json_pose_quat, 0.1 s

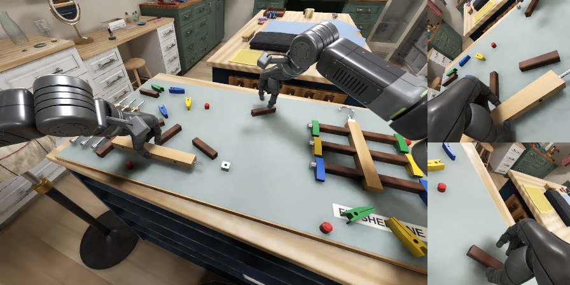R 681 -82 68, 0 0 -100, 91 41 0, 25, tips 15 19 125, 15 74 126, 6 44 74, -10 40 66, -21 39 60. L 440 223 53, 0 0 -100, -98 20 0, 13, tips 15 -26 124, 15 -65 125, 7 -43 68, -10 -40 61, -21 -40 55. Base. Camera 158 14 391, 69 11 -72, 14 -99 -2
{"right": {"position": [0.681, -0.082, 0.068], "rotation": [0.001, -0.545, -0.839, 0.001], "gripper": 0.025, "thumb": [0.015, 0.019, 0.125], "index": [0.015, 0.074, 0.126], "middle": [0.006, 0.044, 0.074], "ring": [-0.010, 0.040, 0.066], "little": [-0.021, 0.039, 0.060]}, "left": {"position": [0.440, 0.223, 0.053], "rotation": [0.001, -0.633, 0.774, 0.000], "gripper": 0.013, "thumb": [0.015, -0.026, 0.124], "index": [0.015, -0.065, 0.125], "middle": [0.007, -0.043, 0.068], "ring": [-0.010, -0.040, 0.061], "little": [-0.021, -0.040, 0.055]}, "base": [0.000, 0.000, 0.000]}

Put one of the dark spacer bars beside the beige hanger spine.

{"right": {"rotation": [0.001, -0.545, -0.839, 0.000], "index": [0.016, 0.074, 0.126], "middle": [0.006, 0.044, 0.075], "little": [-0.021, 0.040, 0.059]}, "left": {"position": [0.458, 0.198, 0.068], "rotation": [0.000, -0.552, 0.834, 0.000], "gripper": 0.000, "thumb": [0.016, -0.043, 0.120], "index": [0.017, -0.048, 0.120], "middle": [0.007, -0.043, 0.066], "ring": [-0.010, -0.040, 0.058], "little": [-0.021, -0.039, 0.054]}}
